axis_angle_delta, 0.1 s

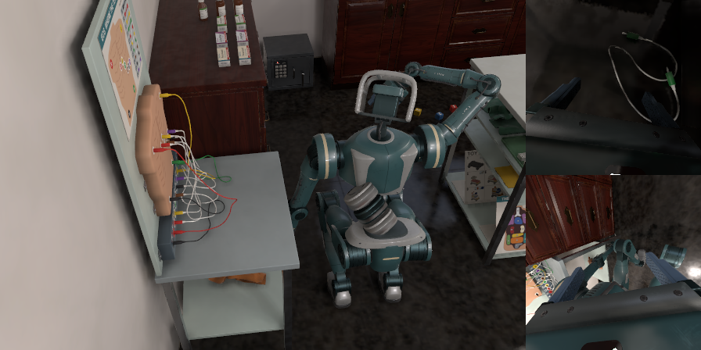R 324 -88 807, -5 60 -80, 17 -79 -60, 110. L 39 520 41, -12 66 -75, 99 3 -13, 110. Base. Camera -1371 530 2028, 73 -4 -68, -9 -100 -4

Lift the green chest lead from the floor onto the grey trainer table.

right position: 0.0 0.0 0.0
left position: 0.0 -0.3 -0.2; rotation: -0.96 -0.29 0.00 0.7
base: 0.0 0.0 0.0
